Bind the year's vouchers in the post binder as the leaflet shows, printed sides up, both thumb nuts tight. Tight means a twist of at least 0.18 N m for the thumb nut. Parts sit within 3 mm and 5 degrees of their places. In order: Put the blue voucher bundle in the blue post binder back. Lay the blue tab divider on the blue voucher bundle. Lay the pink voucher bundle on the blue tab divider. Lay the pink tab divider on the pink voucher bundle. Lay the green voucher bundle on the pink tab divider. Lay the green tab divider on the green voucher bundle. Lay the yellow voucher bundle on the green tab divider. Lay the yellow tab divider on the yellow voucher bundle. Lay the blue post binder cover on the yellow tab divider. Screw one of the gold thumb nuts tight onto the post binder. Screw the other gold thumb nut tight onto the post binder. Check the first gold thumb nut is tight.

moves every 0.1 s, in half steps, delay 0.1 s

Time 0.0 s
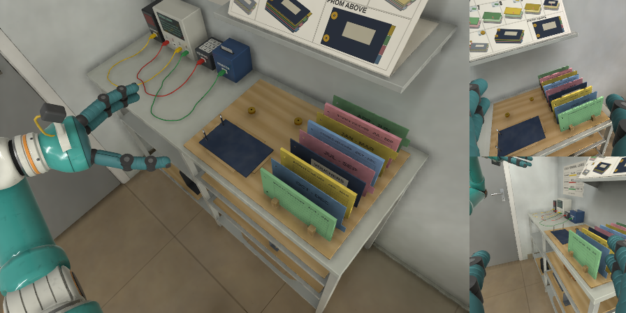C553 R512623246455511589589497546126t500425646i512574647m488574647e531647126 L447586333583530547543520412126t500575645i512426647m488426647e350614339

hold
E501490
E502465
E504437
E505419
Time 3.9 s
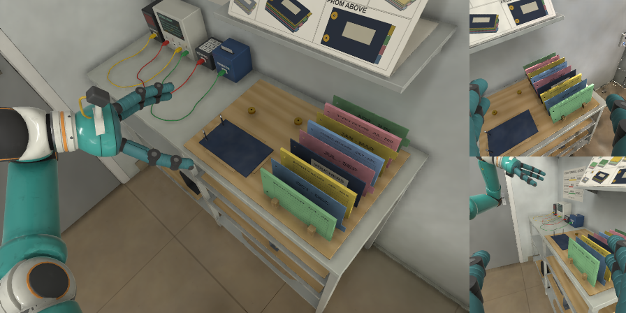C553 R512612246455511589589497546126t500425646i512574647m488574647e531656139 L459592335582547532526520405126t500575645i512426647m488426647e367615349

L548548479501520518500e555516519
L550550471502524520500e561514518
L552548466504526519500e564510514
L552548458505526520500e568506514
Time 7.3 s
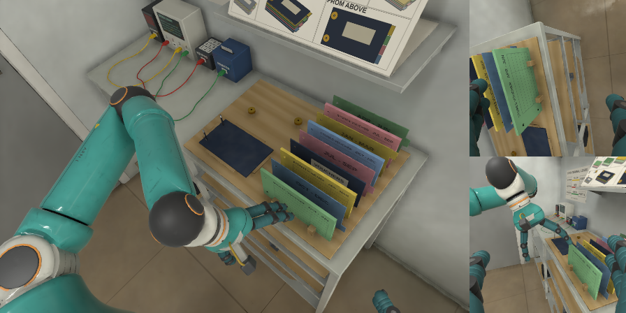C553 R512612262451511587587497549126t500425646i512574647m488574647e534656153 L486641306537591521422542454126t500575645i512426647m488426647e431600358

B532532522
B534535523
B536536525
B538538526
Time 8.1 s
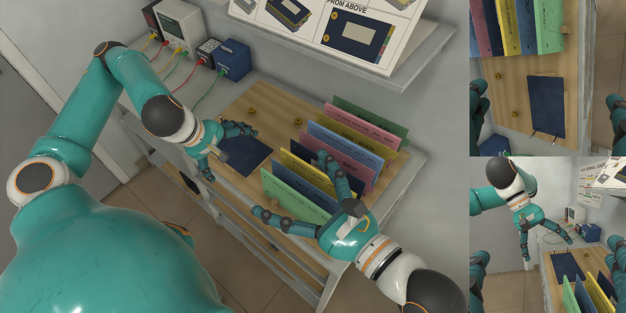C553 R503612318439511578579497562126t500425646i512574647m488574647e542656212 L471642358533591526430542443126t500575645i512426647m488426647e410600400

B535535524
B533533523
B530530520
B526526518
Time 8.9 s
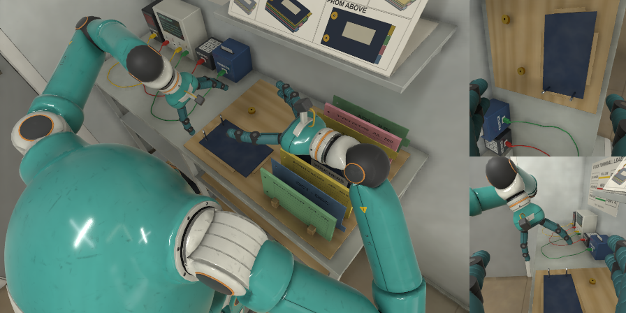C553 R492612360430511571571497570126t500425646i512574647m488574647e542656262 L455642396530591530436542435126t500575645i512426647m488426647e388600432

hold
hold
hold
hold
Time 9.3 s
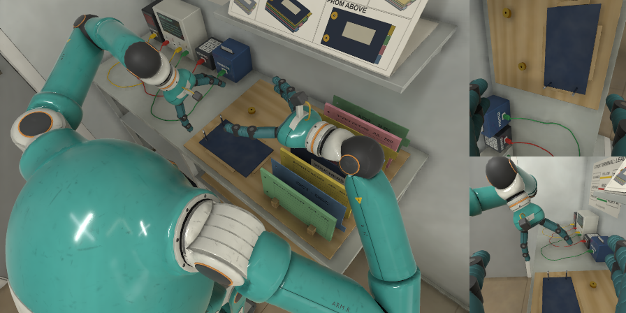C553 R491612362430511570571497571126t500425646i512574647m488574647e541656266 L454641398530591530437542435126t500575645i512426647m488426647e386600435

hold
hold
hold
E499500
E486507
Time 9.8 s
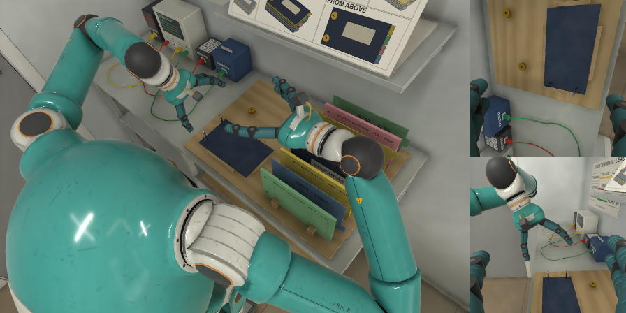C553 R491612362430511570571497571126t500425646i512574647m488574647e541656266 L454641398530591530437542435126t500575645i512426647m488426647e386600435

E458522
E426540
E403553
E399555
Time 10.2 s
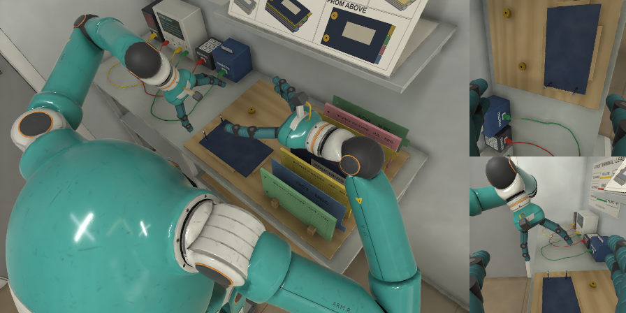C553 R491612362430511570571497571126t500425646i512574647m488574647e541656266 L454641398530591530437542435126t500575645i512426647m488426647e386600435

E416546
E447529
hold
hold
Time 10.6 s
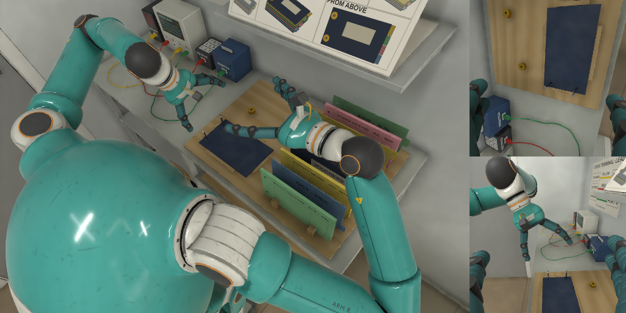C553 R491612362430511570571497571126t500425646i512574647m488574647e541656266 L454641398530591530437542435126t500575645i512426647m488426647e386600435

hold
hold
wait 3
Lt500505497i500495497m500495497
Lt500515491i500485492m500485492
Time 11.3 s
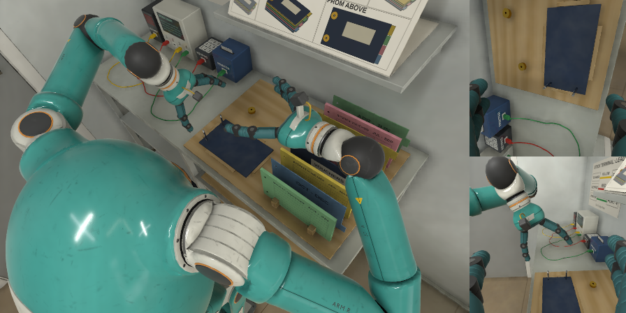C553 R491612362430511570571497571126t500425646i512574647m488574647e541656266 L454641398530591530437542435126t500575645i512426646m488426646e386600435

Lt500523484i500477486m500477486
Lt500521483i500477485m500477485
Lt500514488
hold
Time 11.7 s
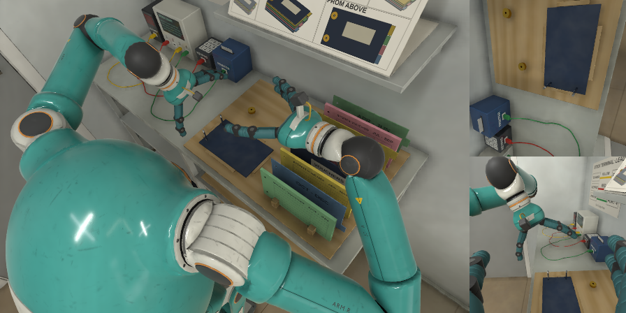C553 R491612362430511570571497571126t500425646i512574647m488574647e541656266 L454641398530591530437542435126t500598629i512403633m488403633e386600435

Li500497497m500497497
hold
R504500499497500503500t500505500i500495500m500495500 Lt500495504i500505503m500505503
R514502495486502508500t500512500i500488500m500488500 L504504502499500501500i500506504m500506504
R529506489470504515500i500489500m500489500 L508510503497500503500t500495504i500506503m500506503
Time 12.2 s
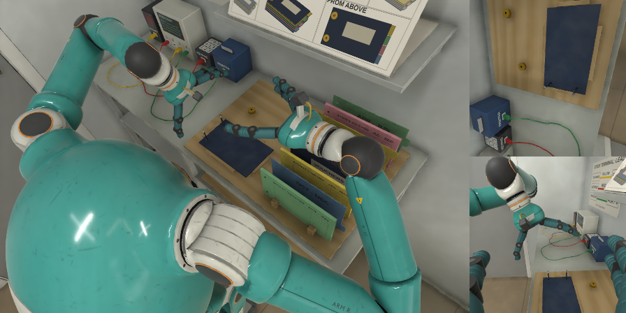C553 R491612362430511570571498571126t500426646i512572647m488572647e541656266 L454641398530591530437542435126t500601627i512400630m488400630e386600435

R546510481454506524500t500510499i500490499m500490499 L511514503496500504500t500495504i500506503m500506503
R559512477443508533500t500507499i500490499m500490499 L514518503494500506500t500496504i500505503m500505503
R563512476437512535500t500506500i500489500m500489500 L515518505494500506500t500496504
R564512475436516534500t500506500i500488500m500488500 L515518505494500506500t500498501i500503502m500503502
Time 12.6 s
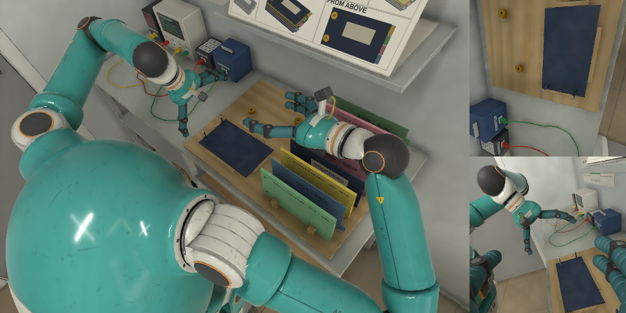C553 R500614358430521568571532563101t500440645i512558647m488558647e543648260 L456644399527592527436538434126t500595632i512408634m488408634e388602435

R561512475436518531500t500506500i500487500m500487500e507430461 L515518505494500506500t500493504i500507504m500507504
R561512475436520531500t500508500i500488500m500488500 L514520503494500506500t500499501i500501500m500501500
R563512476437524530500t500508500i500488500m500488500 L514520503494500506500i500498499m500498499
R563512476438528528500t500509500i500488500m500488500 L514520503494500506500
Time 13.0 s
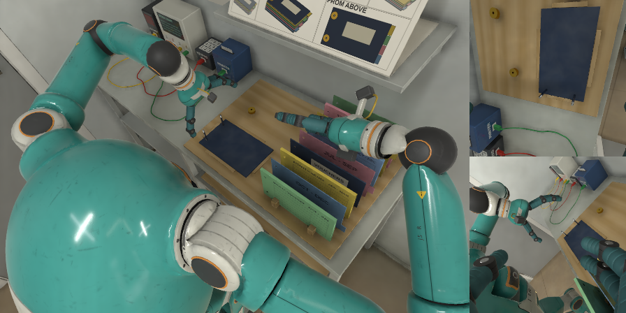C553 R514617352432536564564572527079t500447645i512543646m488543646e544634252 L459649400523595523434532432126t500590635i512413637m488413637e390605435

R561512477438530528500t500509500i500488500m500488500 L514520503494500506500i500498499m500498499
R563514476438532528500t500509500i500488500m500488500 L511522503494500506500
R563514476441534525500t500510500i500488500m500488500 L511522503494500506500
R563512476441538523500t500512500i500489500m500489500 L511522503494500506500
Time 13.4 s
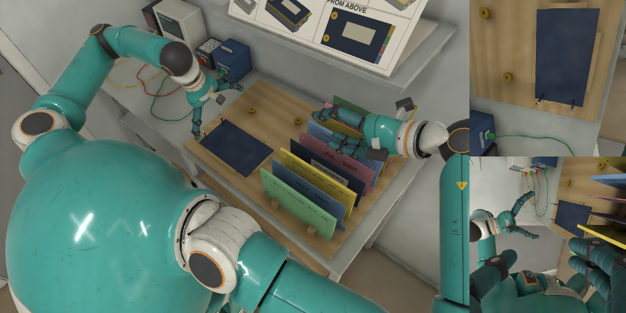C553 R528620347436550559546586478054t500458646i512529647m488529647e544622248 L462653400519596519433526431126t500592635i512409636m488409636e392608435

R563512476441540523500t500512500i500495500m500495500 L508522503494500506500
R561514477443542521500t500512500i500496500m500496500 L508524503494500506500
R561514480444546520500t500512500e500452503 L507524502494500506500
R563516485447548520500t500504499i500495499m500495499 L507524502494500506500
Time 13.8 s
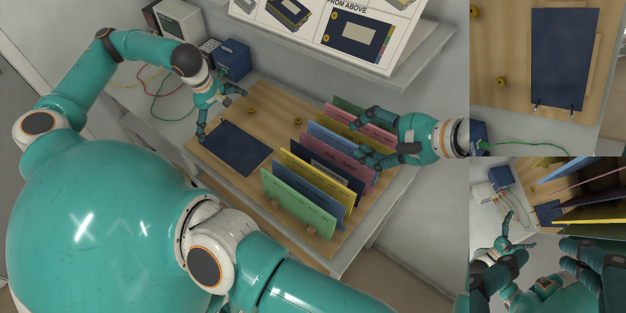C553 R541623342443563552519572433031t500472646i512520647m488520647e545613248 L464658401514598514432520430126t500592635i512409636m488409636e394611434

R561522497450550517500t500512495i500488496m500488496 L504524502494500506500
R558526514449552516500t500503499i500498499m500498499 L504524502494500506500
R547528532452554516500t500511497i500495498m500495498 L504524502494500506500
R538532546454556513500t500498503i500506502m500506502 L503524503494500506500
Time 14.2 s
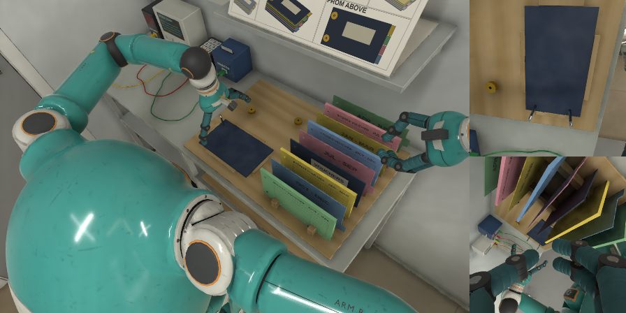C553 R555628341451575545480541411012t500483643i512512644m488512644e546603252 L465663401510599510431514429126t500592635i512409636m488409636e396614434

R526538550456558512500t500500501i500500501m500500501 L501524501494500506500
R514544550460558510500t500495502i500505502m500505502 L501524501494500506500
R505550545470546506500t500497501 L501526501494500506500
R495554541482530504500 L500526500494500506500
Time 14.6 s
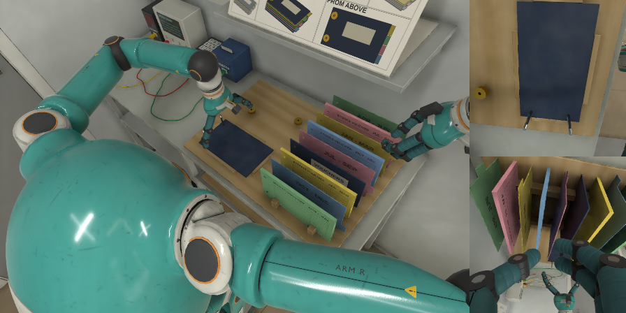C553 R561636351461584537441508420015t500483645i512515646m488515646e549593263 L465669401506600506431508428126t500592635i512409636m488409636e397617433

R486556535490514501500 L500524500494498506500
R480554528497504500500 L500522500494498506500
R481542518 L500518500496500504500
R488528511 L501512501
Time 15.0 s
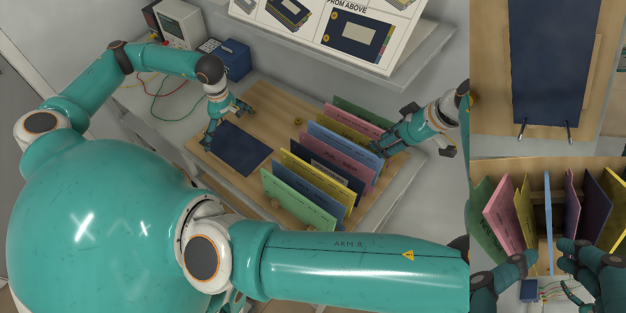C553 R558648359464587534431499428020t500481645i512518646m488518646e550589270 L465674401501600501431502428126t500592635i512409636m488409636e397620433

R494512506 L501504499499500501500
hold
L500500500
hold
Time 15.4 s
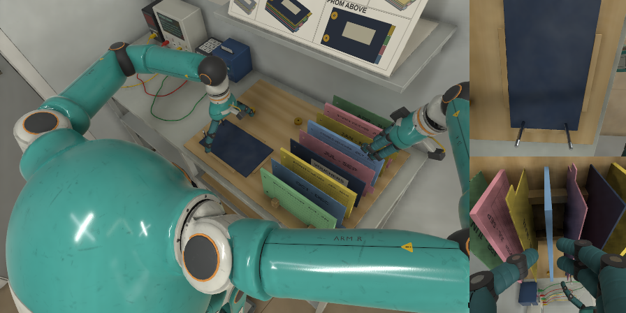C553 R557652360464587535431500428020t500481645i512518646m488518646e550589271 L466675401500600500431500428126t500592635i512409636m488409636e398621433

R497504503
R483522514500502500500t500505499i500496499m500496499
R470536520t500503500i500498500m500498500
R474536519t500506498i500495499m500495499
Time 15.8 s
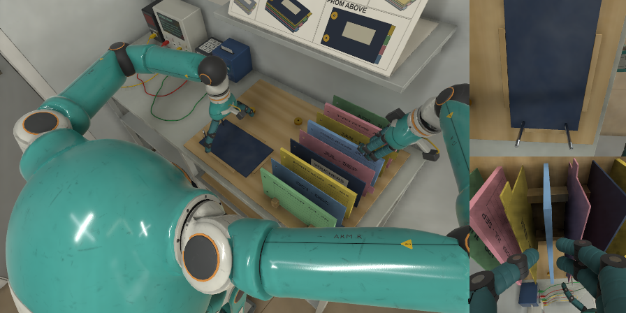C553 R554655362464587535430500429016t500483645i512516646m488516646e550589272 L466675401500600500431500428126t500592635i512409636m488409636e398621433

R484530515t500500501i500500501m500500501
R491524511
R494520508t500498501
R496514507
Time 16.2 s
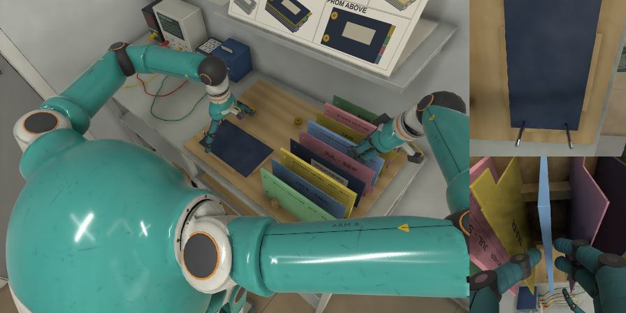C553 R551661365464587535430500429014t500484646i512515647m488515647e550588276 L466675401500600500431500428126t500592635i512409636m488409636e398621433

R497510506
hold
hold
hold
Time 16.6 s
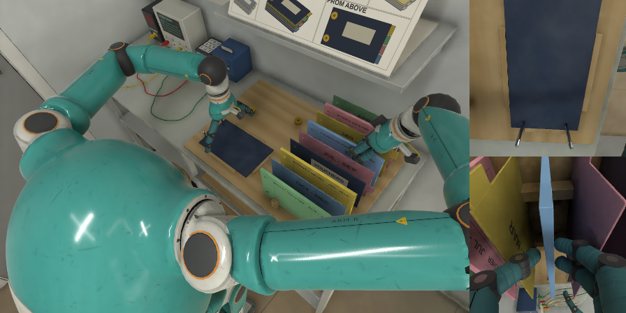C553 R550663366464587535430500429015t500484645i512515647m488515647e551587278 L466675401500600500431500428126t500592635i512409636m488409636e398621433

R499500499t500502500i500497500m500496500
R496500496501500499500t500505500i500494500m500494500 L500498500
Rm500494500 L503490494502502496500
Rt500505500i500494499m500494499 L506480486506504492500
Rt500501500i500494499m500493499 L509468478510506488500
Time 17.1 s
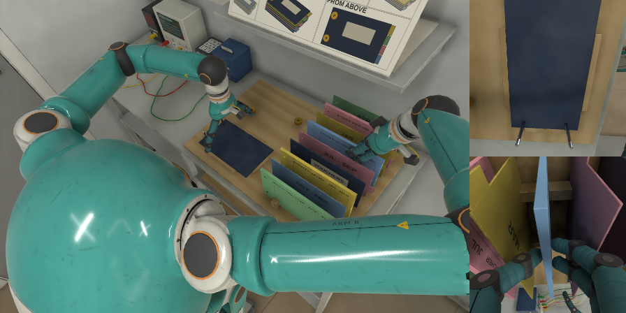C553 R550663365465587535430501429007t500487646i512511647m488511647e551588277 L466675401501600500430501428126t500592635i512409636m488409636e398621433

Rt500506498i500495498m500494498 L511458473512508486500
Rt500518491i500487494m500486494 L512454469513508485500
Rt500529482i500479488m500479488 L512454469513508485500
Rt500531480i500477487m500476486 L512454469512510483500
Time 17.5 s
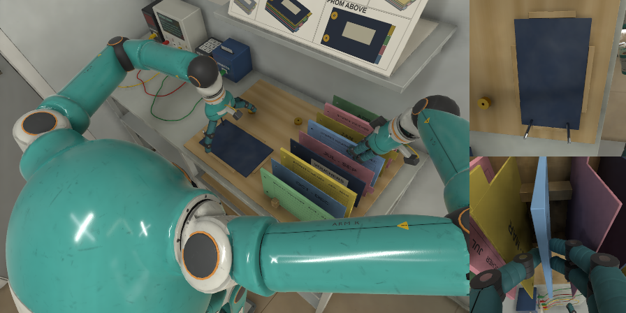C553 R550663365465587535430501429004t500488646i512509647m488508647e551587277 L468666395511599508428514433126t500592635i512409636m488409636e400616433

R501496499i500476487 L512454469512510483500
R509480492 L512454469513508485500
R517460483 L513454471513508485500
R528434474i500477488 L512454469512510483500
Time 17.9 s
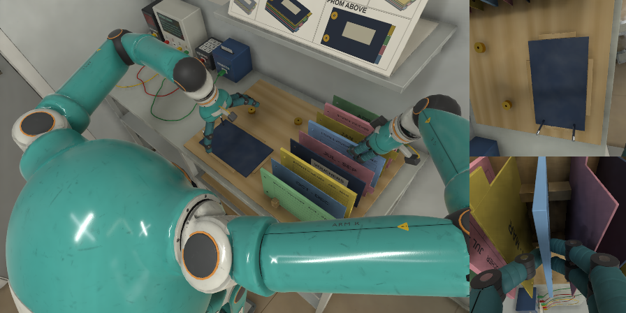C553 R551661365465587535430500428002t500489645i512508646m488508647e550588276 L471656389524596517426529439126t500592635i512409636m488409636e404610431

R535414467 L512454469512508483500
R536406463 L512454469513508485500
R536408463 L513456471513510485500
R535408461 L512456472512510483500
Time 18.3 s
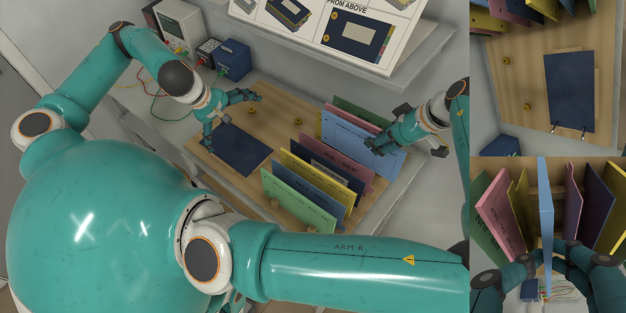C553 R557645358465587536430501429001t500490644i512508646m488508647e550591268 L474646383537590523427544448126t500592635i512409636m488409636e409604429

R528410457 L511454471512508483500
R499426443500500503500e492516466 L512454469515508483500
R468446431498502504500e489530447 L512456469515508483500
R445464436496504510500e488532450 L512454469512508483500e515448481
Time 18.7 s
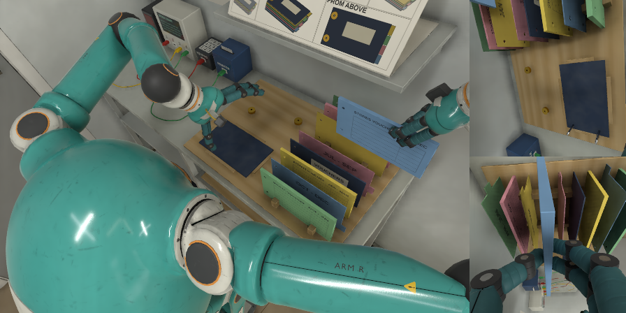C553 R562627348465586536430501429001t500490644i512508646m488508647e549593263 L477636377549582529430557457126t500592635i512409636m488409636e414597426

R433472456492506518500 L513454471512510483500e508432476
R435482479487508527500 L512456472513510485500
R443486499485510531500 L512456472513508485500
R449488507485510534500 L515458469512508483500
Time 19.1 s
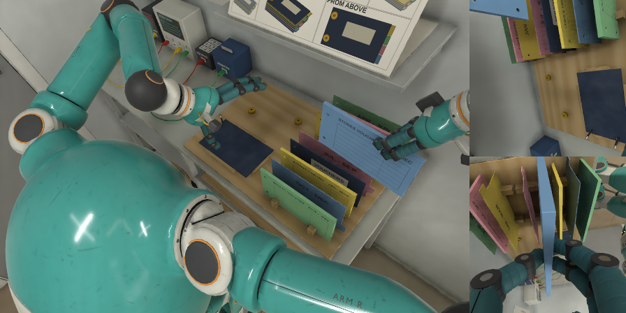C553 R549621338457584533427489433001t500490644i512508646m488508647e547599255 L480626370561572533435569468126t500592635i512409636m488409636e417585421

R448490506485510534500 L521460467512508483500
R446488504485512534500 L528470462512508486500
R448488506484512532500 L538484458509506489500
R449488504485512534500 L546502459504504493500
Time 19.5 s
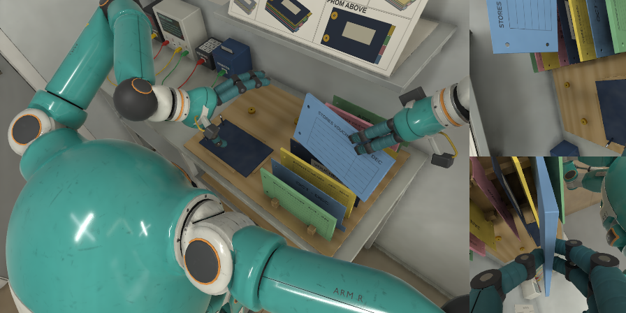C553 R537618339440575528427464442001t500490644i512508646m488508647e547597256 L485618363571562535442578478126t500592635i512409636m488409636e422579415

R449490504486512532500 L549516464
R449490504486512532500t500528483i500475487m500475486 L548522466
R450490503485510531500 L548524466
R462492503488508525500 L549524464
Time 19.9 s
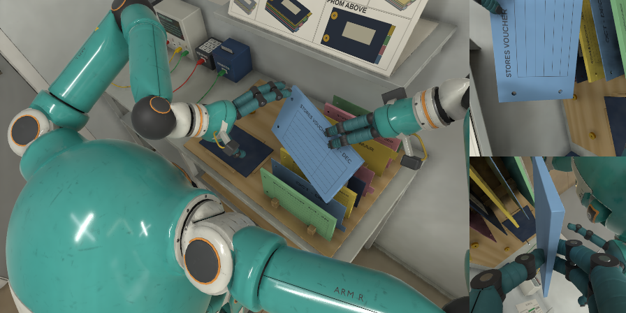C553 R526616340426563526434441453001t500490644i512509647m488509647e547598256 L495620355573559535444580481126t500592635i512409636m488409636e431579406

R474494502494506517500 L546524467
R487496501497504508500 L536520474
L524514482
R500498500501500501500
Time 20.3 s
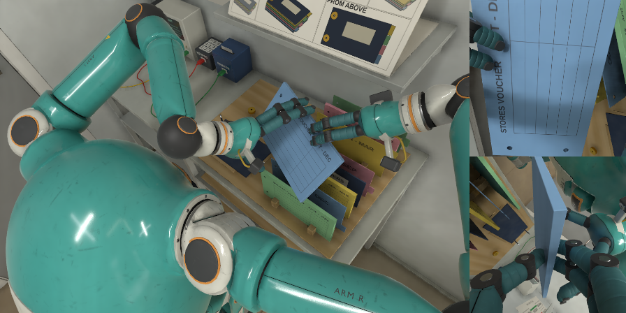C553 R520614341420554526440430461001t500490644i512509647m488509647e547598255 L504625348573559535444580481126t500592635i512409636m488409636e439582398

hold
L500500500
hold
L500502500501502499500t500495504i500504503m500504503
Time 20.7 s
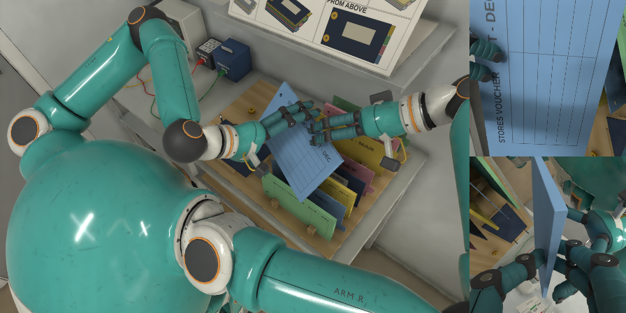C553 R519614341420554526440430460001t500490644i512509647m488509647e547598255 L506625347573559535444581481126t500592635i512409636m488409636e440582397

L503504506504504493500t500487509i500512508m500512508
L507504510507506490500t500486509i500512508m500512508
L505502509504504493500t500486507i500512507m500512507
Lt500488504i500511505m500511505
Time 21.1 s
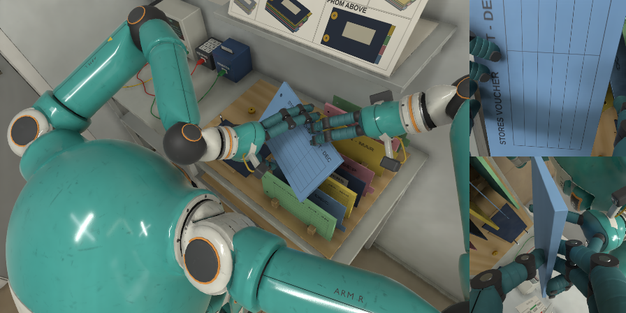C553 R520614341420554526440430460001t500490644i512509647m488509647e547598255 L507626348577554534447584485126t500580643i512419642m488419642e439582398

Li500510503m500510503
Lt500499500i500503501m500502501
Rt500527484i500474486m500474485 Lt500489504i500511504m500510504
Lt500474506i500521506m500520506
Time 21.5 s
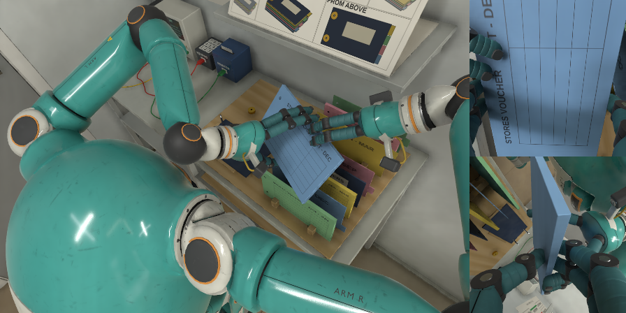C553 R519614341420554526440430460001t500490644i512509647m488509647e547598255 L507626348577554534448584485126t500572646i512425645m488426645e439582399

Lt500473505i500523506m500522505
Lt500473504i500529507m500528506
Li500527507m500525506
Lt500476503i500524506m500523505
Lt500478504i500522506m500521505
Lt500479504i500521505m500519505
Rt500521489i500480490m500480489 Lt500482504i500519505m500517505
Rt500507497i500493497m500493497 Lt500483504i500518505m500516505
Rt500499500i500501500m500501500 Li500517505
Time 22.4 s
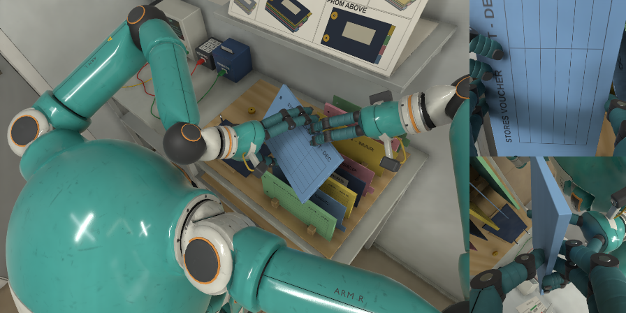C553 R519614341420554526440430460002t500490644i512509647m488509647e547598255 L507626348577554534448584485125t500569647i512427646m488428646e439582399

Rt500498500i500502500m500502500 Lt500483504i500516505m500515504
Rt500498500i500503500m500503500
Rt500497500i500504500m500504500
Rt500493500i500507500m500508500 Lt500480504i500516504m500515504
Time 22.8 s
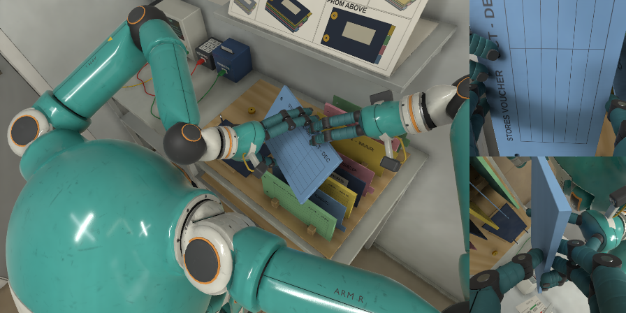C553 R520614341420554526440430460007t500487645i512511647m488511647e547599255 L507626348577554534448584485126t500571646i512427646m488428647e439583399

Rt500492500
hold
Rt500500501
Rt500502500m500500499
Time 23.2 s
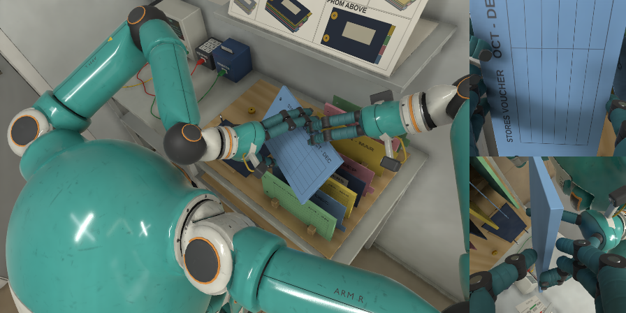C553 R520614341420554526440430460023t500478645i512518647m488518647e547599255 L507626348577554534448584485125t500571646i512428646m488429647e439583399

hold
R504500499t500501500
R517492495
R529484489500500497500 L499500501t500481504i500514504m500513503
R537488481506496489500 L490506512497498506500
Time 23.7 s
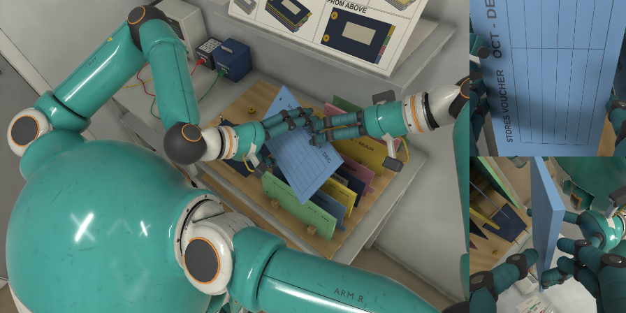C553 R521613340420554526440430460020t500481645i512518647m488518646e547598255 L507626348577554534448584485125t500571646i512428646m488429647e439583399

R542498474509492480500 L478512529491494511500
R530514477510490476500 L465518547487492518500
R517526481512490475500e493506484 L455522563484488524500
R510530482512490475500 L450526567482486528500t500482504i500513504m500512504
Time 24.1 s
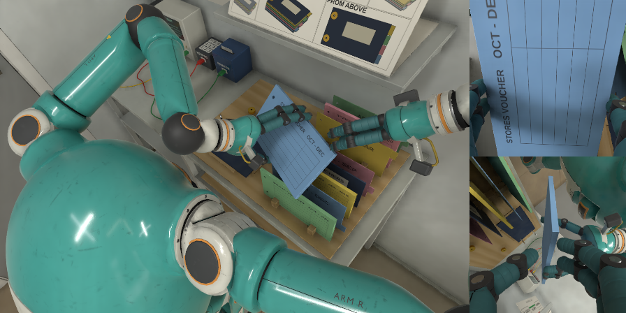C553 R529613335426561526434440454020t500481645i512518647m488518646e546600254 L503629354571562534442579479125t500571646i512428646m488429647e435584404

R509530480512490475500 L449526568482486528500
R509530480512490475500 L450526567481488526500t500483504
R509530480512490475500 L450526567481488526500t500482504
R509530480512490475500 L452528568482486528500t500481504i500514504m500513503
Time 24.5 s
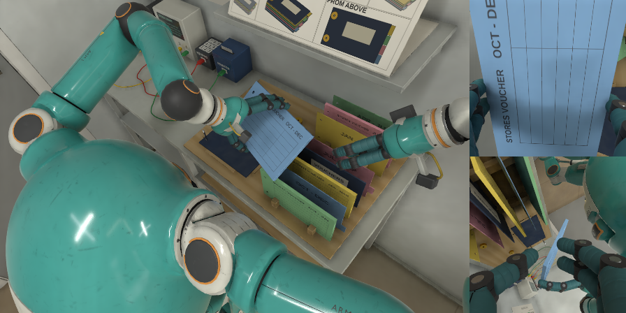C553 R531620331436572527429458444020t500481645i512518647m488518646e545603249 L491635369554578530431562463126t500571646i512427646m488428647e424588417

R508530482512490475500 L453528567484486526500
R509532480511490473500 L452530568482486528500
R509532480512492475500 L450534567482486528500
R508534482512490475500 L455546563481486526500
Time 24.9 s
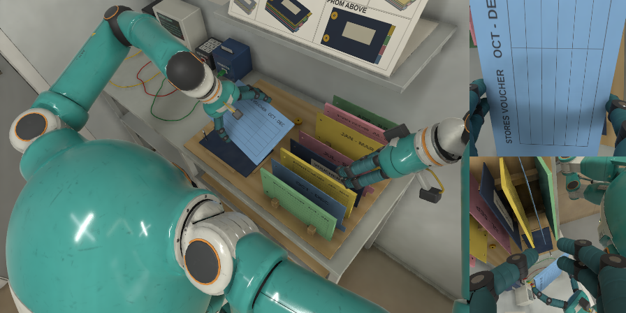C553 R534627327449580530427477435020t500481645i512518647m488518646e542608244 L480642383534591523424541449125t500570646i512427646m488428646e411594426

R505538485512490475500 L459560556482488525500
R494554497510492479500 L466576546485488522500
R483570511507494485500 L472586535487490521500
R475574521503498492500 L478592526488490520500
